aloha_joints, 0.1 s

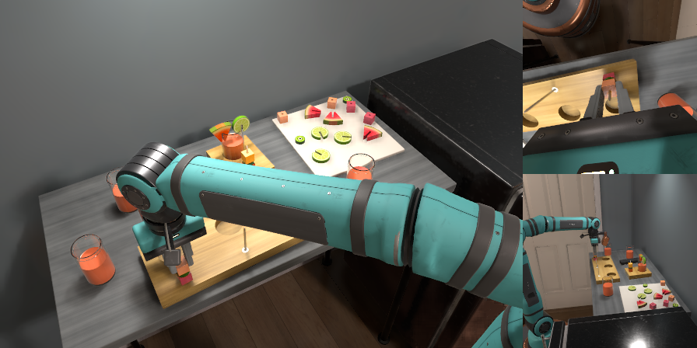R joints -48 -9 109 0 80 36, 397 375 963, 0 0 -100, -21 98 0, 22. Base. Camera -83 330 1625, 69 -18 -70, -29 -96 -5
[-0.840, -0.156, 1.894, 0.000, 1.399, 0.626, 0.20, 0.000, 0.000, 0.000]

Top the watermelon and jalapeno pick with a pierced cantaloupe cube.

[-0.840, -0.157, 1.895, 0.000, 1.400, 0.625, 0.34, 0.000, 0.000, 0.000]
